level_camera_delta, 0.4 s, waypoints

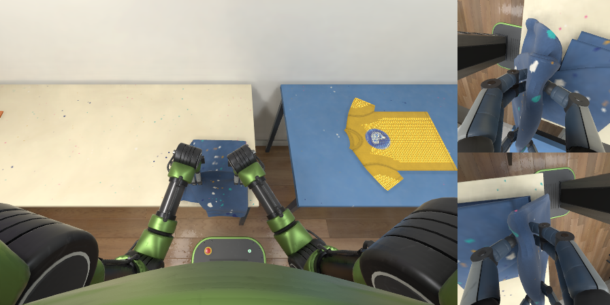R 42 841 296, -1 97 -25, -4 -25 -97, 5, tips 0 -23 143, 12 -2 145, -12 -1 145. L -130 842 306, 3 97 -25, -10 25 96, 8, tips 0 12 142, 12 -12 146, -12 -13 146. Base. Head 0 63. Camera 1774, 0 89 45, 100 0 0

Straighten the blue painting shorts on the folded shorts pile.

R500544657499500500495t500525490i500480487m500479487 L500544656499500500492t500478488i500522490m500521490 B500500500
